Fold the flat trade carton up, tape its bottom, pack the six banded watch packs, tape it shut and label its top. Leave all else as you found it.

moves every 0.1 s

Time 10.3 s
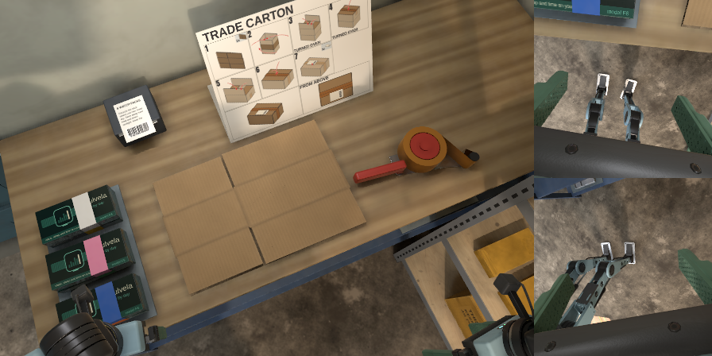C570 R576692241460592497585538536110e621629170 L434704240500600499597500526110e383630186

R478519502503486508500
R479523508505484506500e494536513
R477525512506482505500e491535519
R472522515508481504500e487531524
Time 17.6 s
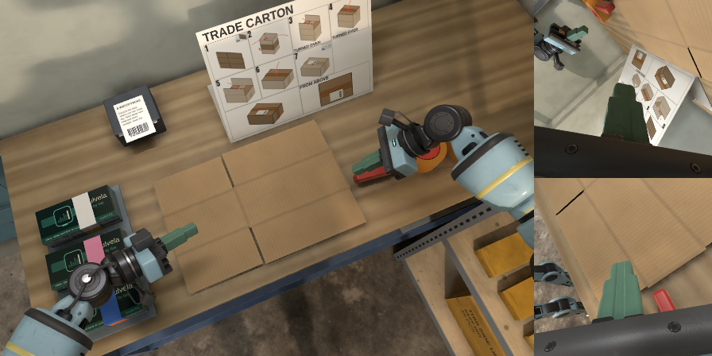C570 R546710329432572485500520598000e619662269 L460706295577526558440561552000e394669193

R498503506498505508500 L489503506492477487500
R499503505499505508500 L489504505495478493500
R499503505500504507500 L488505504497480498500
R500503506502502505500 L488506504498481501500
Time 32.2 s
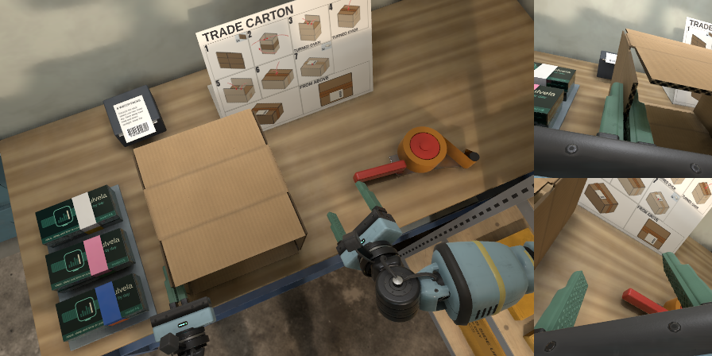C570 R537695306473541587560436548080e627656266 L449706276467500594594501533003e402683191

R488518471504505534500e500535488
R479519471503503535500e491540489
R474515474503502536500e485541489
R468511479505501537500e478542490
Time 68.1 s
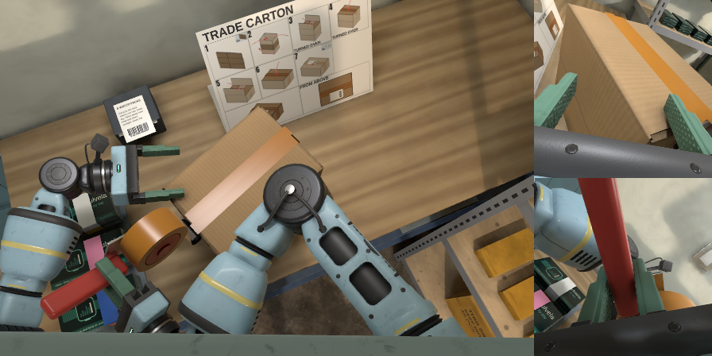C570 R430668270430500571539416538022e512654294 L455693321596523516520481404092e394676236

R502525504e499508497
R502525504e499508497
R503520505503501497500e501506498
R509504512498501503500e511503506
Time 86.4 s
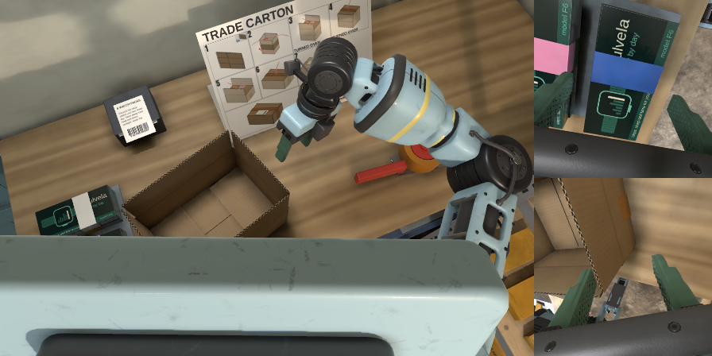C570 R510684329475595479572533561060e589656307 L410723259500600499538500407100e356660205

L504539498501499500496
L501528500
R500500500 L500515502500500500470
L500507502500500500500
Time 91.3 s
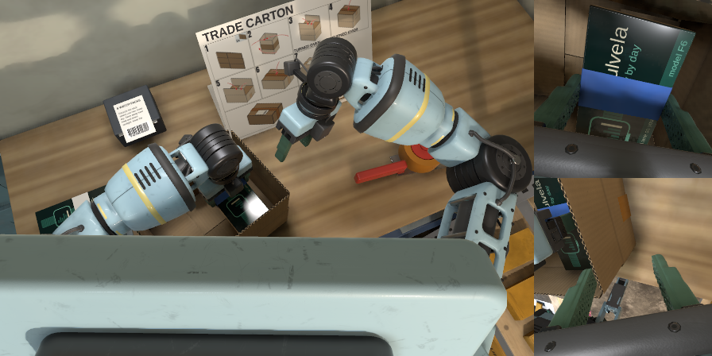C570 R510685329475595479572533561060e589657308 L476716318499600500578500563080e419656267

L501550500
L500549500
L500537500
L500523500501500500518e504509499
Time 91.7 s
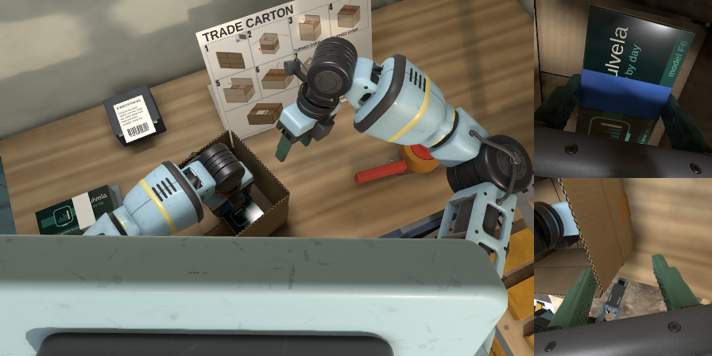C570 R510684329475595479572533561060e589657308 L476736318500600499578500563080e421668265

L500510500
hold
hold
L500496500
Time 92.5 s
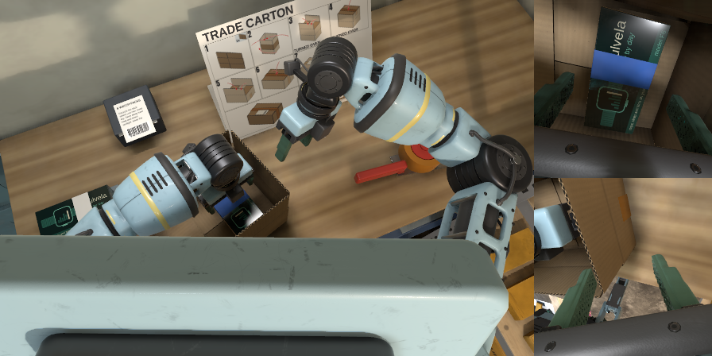C570 R510684329475595479572533561060e589656307 L476720318500600501578499563098e419658266

L498435498499508501500e497465502
L496436496500516500500e494467499
L490442491500523500500e488469496
L483452485499526500500
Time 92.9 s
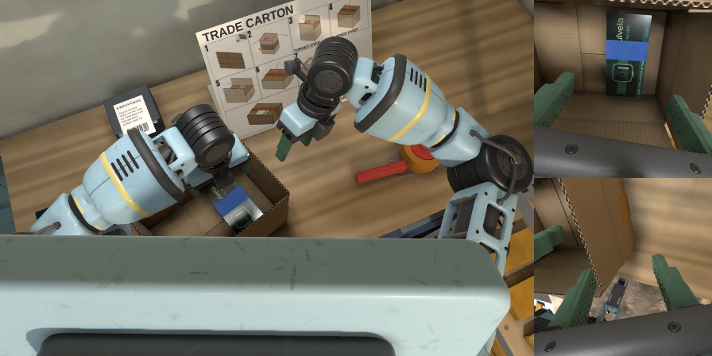C570 R510684329475594479572533561060e589656307 L474692316500600501590500544098e415644266

L472470475499528500500
L462486466500528500500
L454497460500528500500
L451501457499528501500e445504470
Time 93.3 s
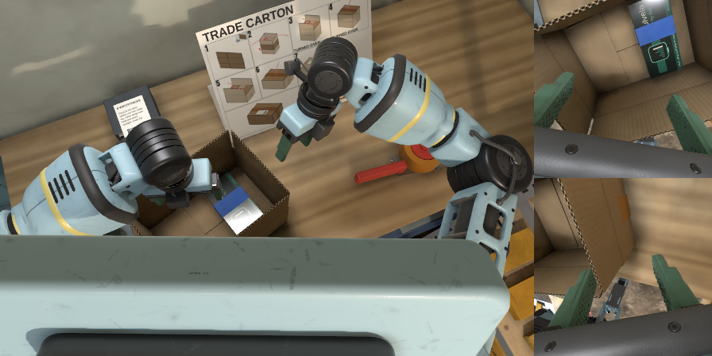C570 R510684329475594479572533561060e589656307 L459683302500600501600500504098e396642258

L451503455499528501500e447504465
L452504456499528500500e450507460
L453508457499528500500e454510457
L454515459499528501500e459513455
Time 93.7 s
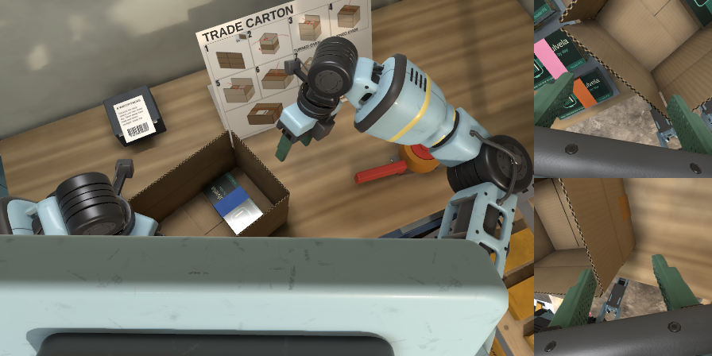C570 R510684329475594479572533561060e589656308 L438685283500600501592500462098e374644241

L459528464499528501500e465519455
L464538469499528500500e471522455
L468548472499528500500e476525456
L469551474500528501500e481523456
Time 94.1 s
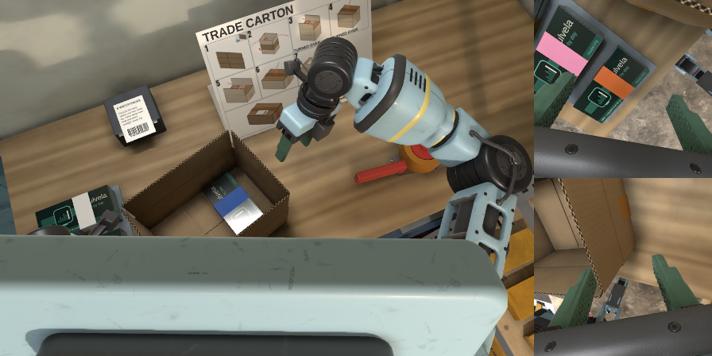C570 R510684329475594479572533561060e589657308 L422700269500600500568500427098e361653222

L470552474500528501500e484520455
L472548476500526500500
L483531484499516500500
hold
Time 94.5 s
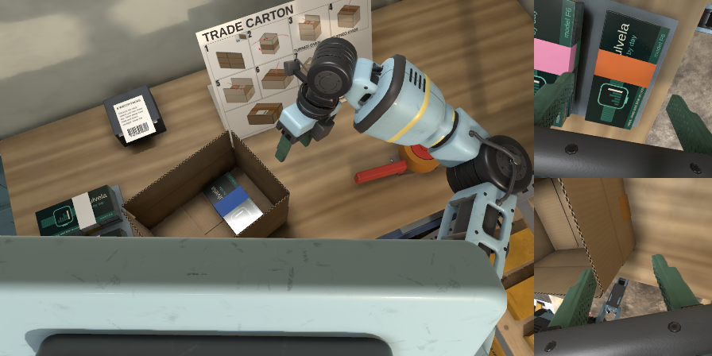C570 R510684329475595479572533561060e589657308 L411719259500600500539500408098e356660205

L500500500
hold
hold
hold
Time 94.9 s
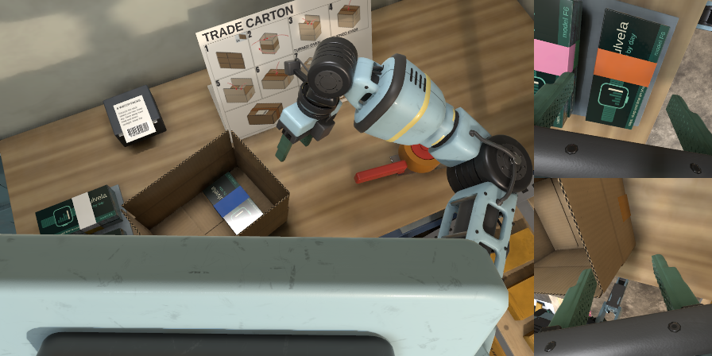C570 R510684329475595479572533561060e589657308 L411719259500600499539500408098e356660205

hold
L499500500
hold
hold
hold
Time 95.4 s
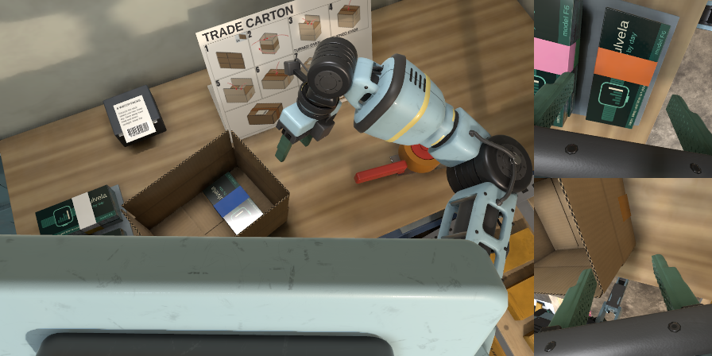C570 R510684329475595479572533561060e589657308 L410719259500600499539500408098e356660205

L500518499500501500503
L500537498
L500543498500501500500
L500538499501501500496
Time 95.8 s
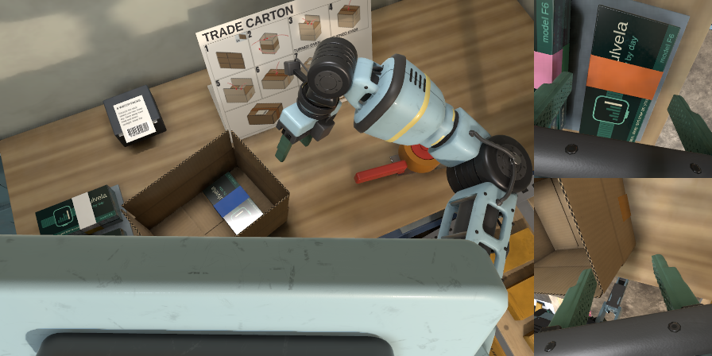C570 R510684329475595479572533561060e589657308 L410732258500600499538499407101e357666204

L500527501
L500515502500501500469
L499507502500500500500
hold
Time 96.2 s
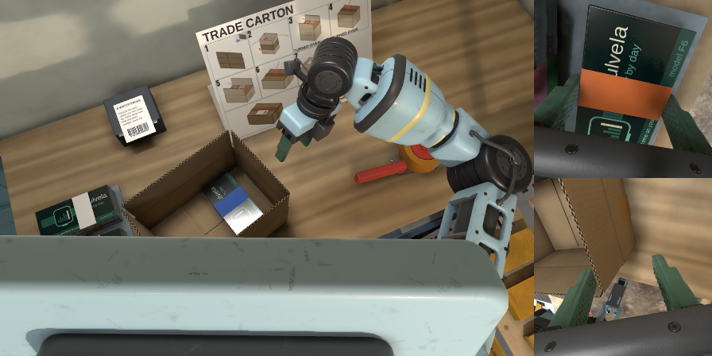C570 R510684329475595479572533561060e589656308 L410740259500600499537500407082e358669205

hold
L500498500
L500482500
L500462500e495481499
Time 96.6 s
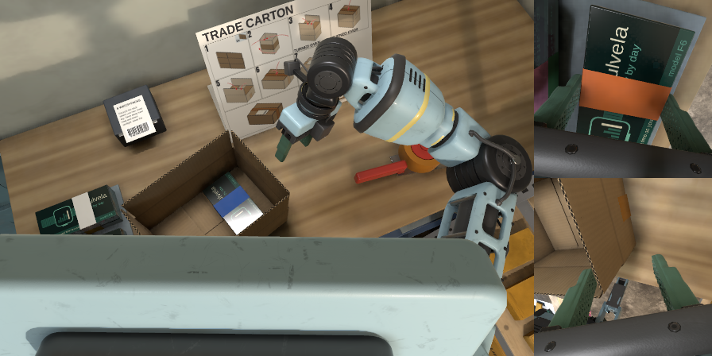C570 R510685329475595479572533561060e589657308 L410739258500600499537499407079e357668204

L501451501500498500500e496477502
L503449502500494500500e497479504
L506447505502483499500e499480506
L508445508503472499500e501480511
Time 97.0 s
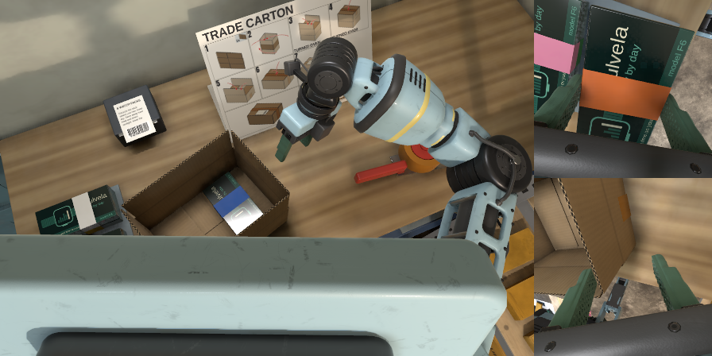C570 R510684329475595479572533561060e589657308 L412715260500600502549501413078e356659206

L510444510503467499500e503478516
L512445511503466499500e505477520
L515450515504466499500e508477525
L519457520504465499500e512478532
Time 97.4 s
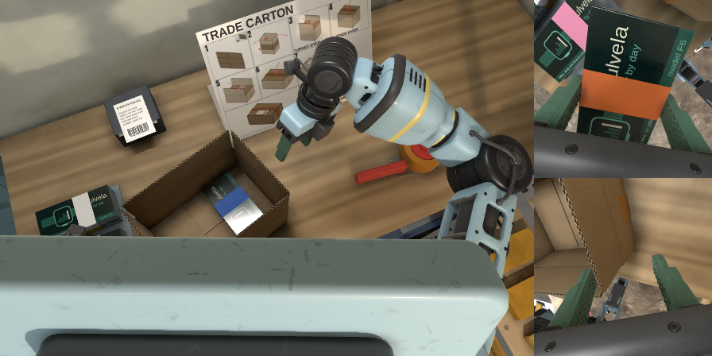C570 R510684329475595479572533561060e589656307 L417691265499600507585504448078e358649214

L525468525503466499500e516481538
L530477531504466499500
L535487536504466499500
L539494540504466498500
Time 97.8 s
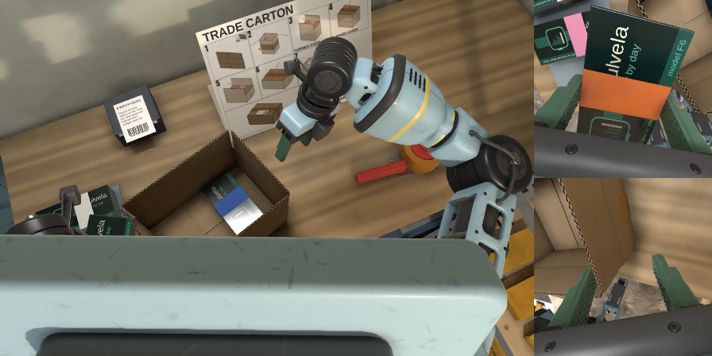C570 R510684329475595479572533561060e589657308 L429680278495599511600505498078e368641233

L541497542504465498500
L541498542504466499500
L542499543505466499500
L539500540505468499500e545492532
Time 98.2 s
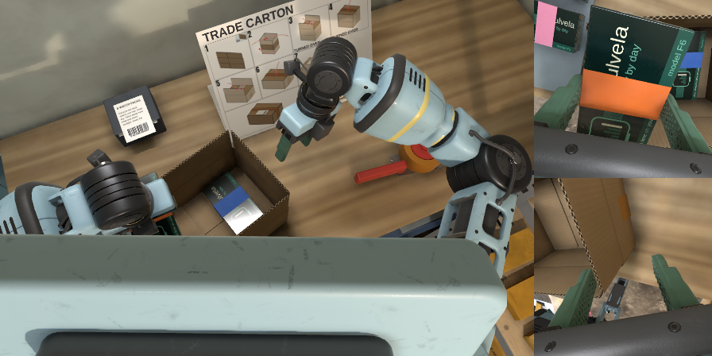C570 R510684329475595479572533561060e589657308 L447679297490599513588502548078e387638252

L524500524503480499500
L508499509
hold
hold
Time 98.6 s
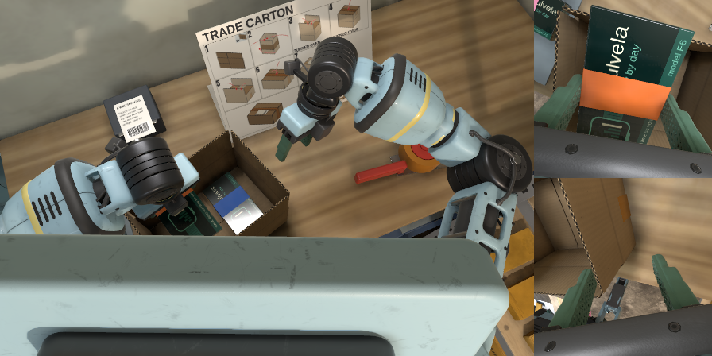C570 R510684329475595479572533561060e589657308 L454679303488598514578501563078e395637257

hold
hold
hold
L500500500
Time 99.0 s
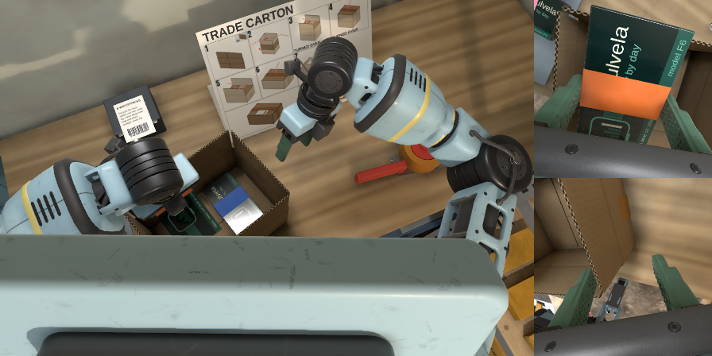C570 R510684329475595479572533561060e589657308 L454679303489598514578500563078e395637257

hold
hold
L502514499
L503528497
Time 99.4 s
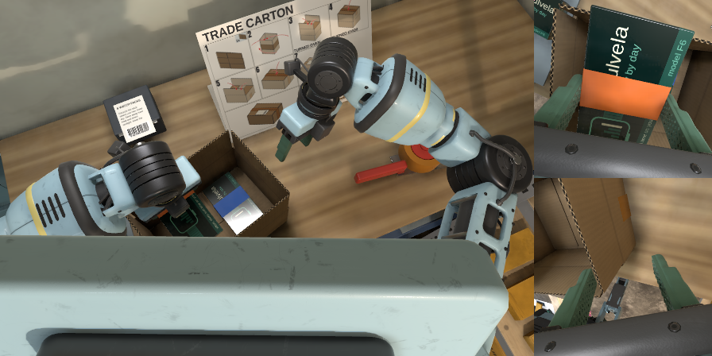C570 R510684329475595479572533561060e589656308 L454684303489598513578500563078e395638257

L503531495
L504528494499500499500
L503531496496500496500
L501536499493500494500e496522498
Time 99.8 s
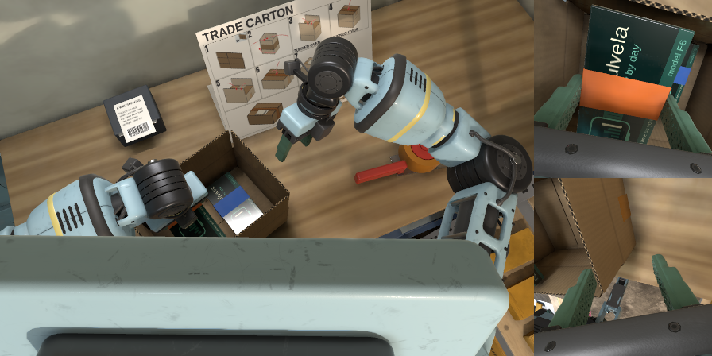C570 R510684329475595479572533561060e589657308 L456698301492599510578500562078e394647257

L500543501491499493500e497526498
L500548501492500493500e499530497
L500552500495500496500e500531497
L500551501499500498500e502527497
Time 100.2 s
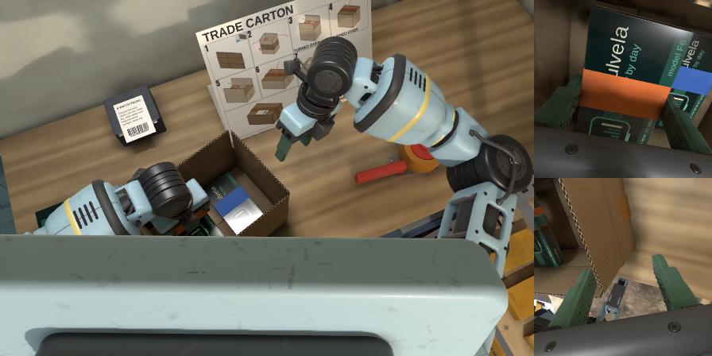C570 R510684329475595479572533561060e589656307 L455719301500600500578500563078e393659256

L500553500e503528497
L500548501e505525497
L500538500500500500500e505520498
L500524500500500500520e503512499
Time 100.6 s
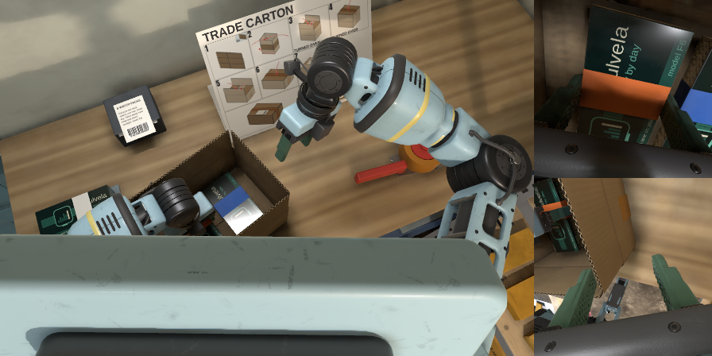C570 R510684329475595479572533561060e589657308 L455738301500600500578500563078e395670255

L500511499e501505499
hold
L500503498
L500499498
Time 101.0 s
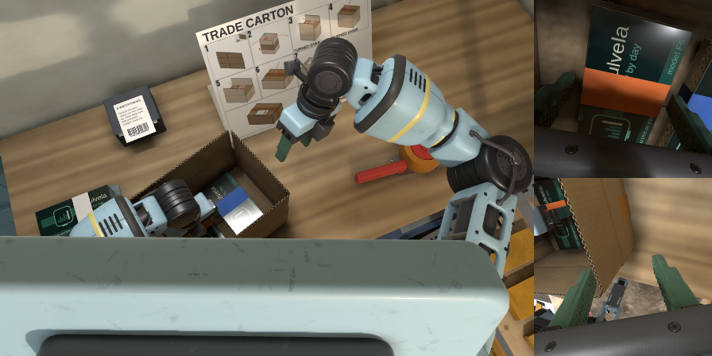C570 R510685329475595479572533561060e589657307 L455739302500600500578500563098e395671255

L500478498
L500453498
L499438500
L500440499500501500500e496466504
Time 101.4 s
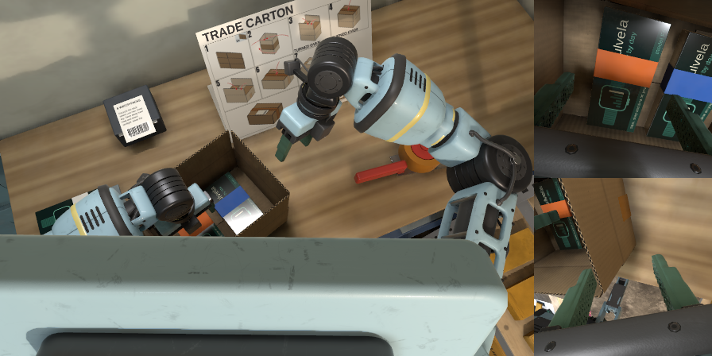C570 R510684329475595479572533561060e589657308 L455719301500600500578500563098e393663255

L500440500500505500500
L500441500500511501500
L498443498499521501500
L496447496499529500503
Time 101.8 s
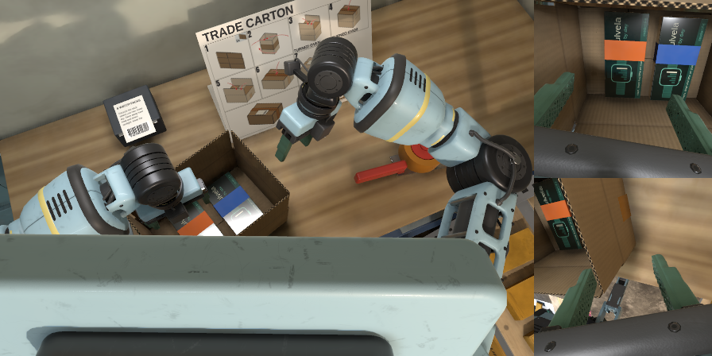C570 R510684329475595479572533561060e589657308 L455694301500600500590500543098e393649257

L486459492500532500500
L474472486500534500500e478485484
L461488479499533500500
L452499473499533501500
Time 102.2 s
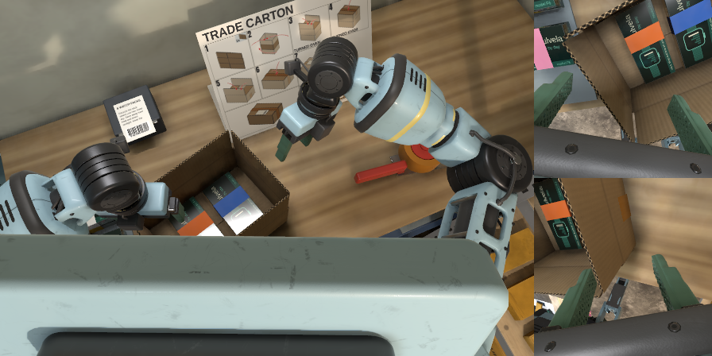C570 R510684329475594479572533561060e589657308 L442684294500600500600500494101e384643250

L450507473500533501500
L451511477500534500500
L454520484499534500500
L456529491499533501500e477514467
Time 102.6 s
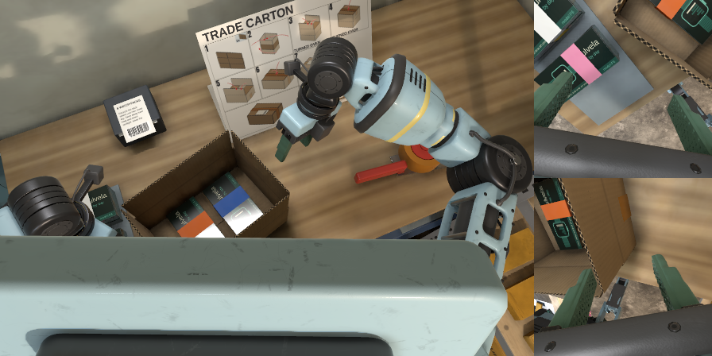C570 R510684329475595479572533561060e589657308 L421690285500600500584500446101e368649233

L459537497500533501500e482515470
L460542501500534500500e486517474
L460544502500534500500
L463541502500531501500
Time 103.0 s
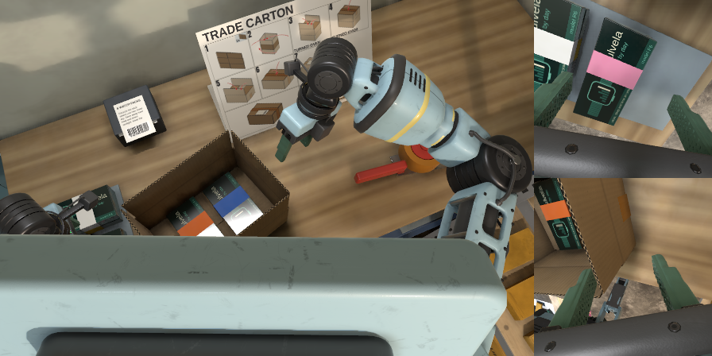C570 R510685329475595479572533561060e589657308 L405706285501600500552499415101e361656221

L477525501500519501500
L492508500500507500500
L500500501
hold
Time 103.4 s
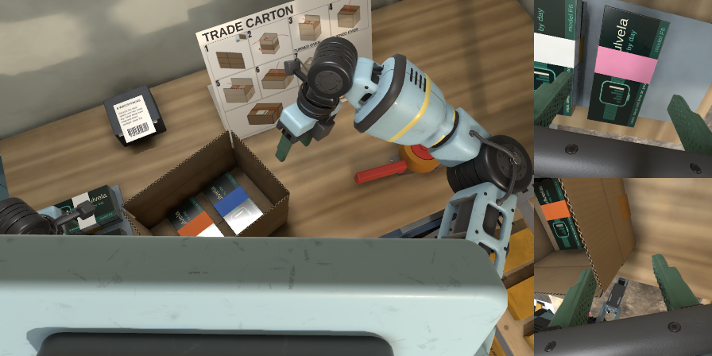C570 R510684329475595479572533561060e589657308 L399713285500600500537500407101e360658218

L501503500
L501519499
L502536499
L502542500
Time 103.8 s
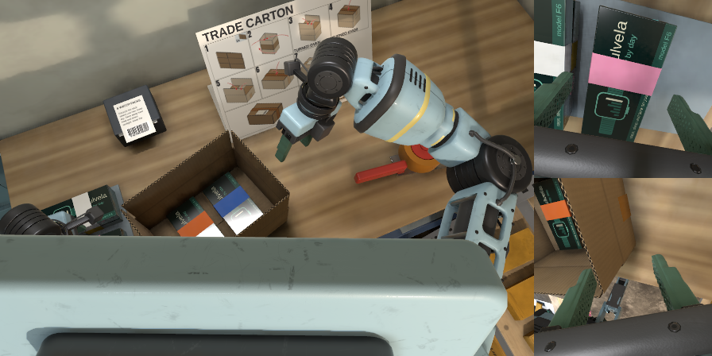C570 R510684329475595479572533561060e589657308 L400721284500600499537499407101e361662218

L501539500
L500537499e503513500
L500534500501500500495e503511501
L500525501
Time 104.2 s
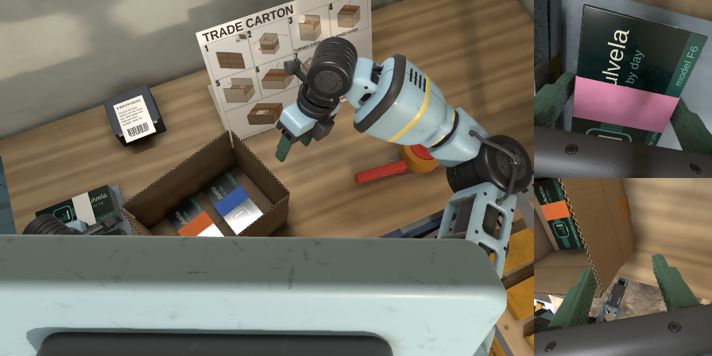C570 R510684329475595479572533561060e589657308 L400739284500600500537500407096e362668219

L499515502500500500469
L499506502
hold
hold
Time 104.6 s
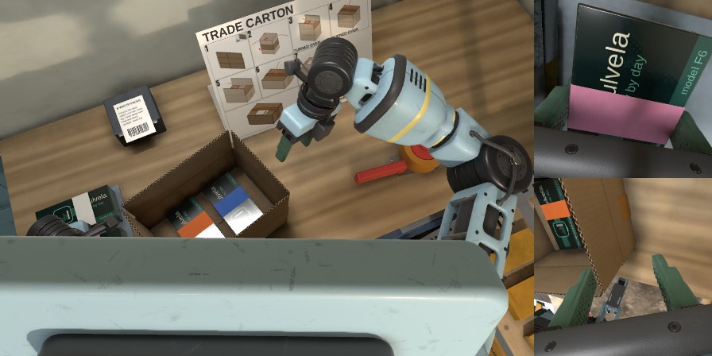C570 R510684329475595479572533561060e589657308 L400741285500600500537500407082e363670219

L500499500
L500482500
L500462500
L502451499
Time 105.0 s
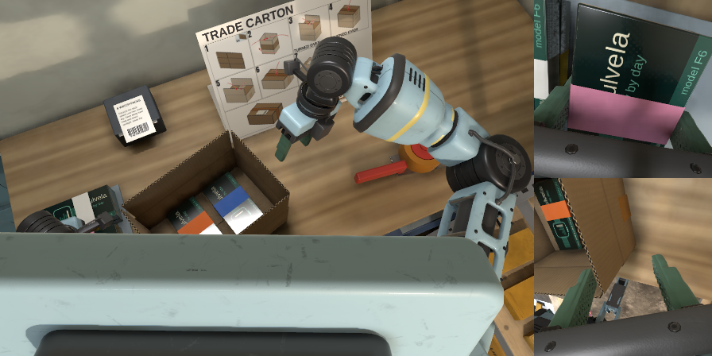C570 R510684329475595479572533561060e589657308 L400730285500600500537500407082e362667219

L504450497500497500500
L507447494501488500500e495477498
L510444491502478500500e495476496
L512442489503474499500e497477497
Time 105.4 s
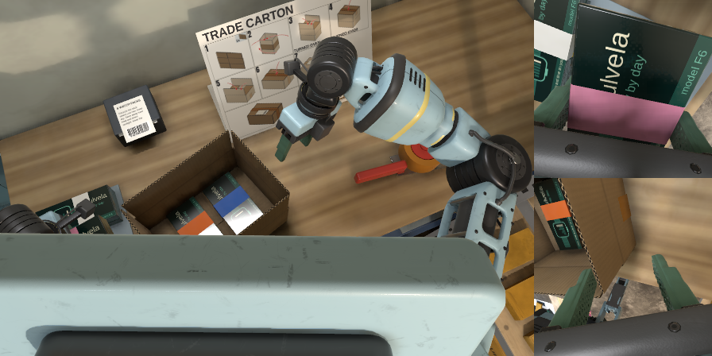C570 R510684329475595479572533561060e589657308 L403707282500600503557502418082e360658217

L514444489502473499500e499478501
L519449493502473499500e502479508
L524456500503473499500e506480515
L530467508503473499500
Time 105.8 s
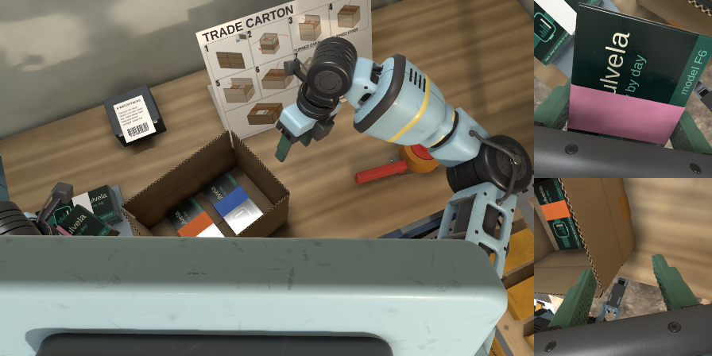C570 R510684329475595479572533561060e589657308 L412686280499600507585505448082e360648220

L536476516503473499500
L543486524502473499500
L548493529503473499500
L550498532503473499500
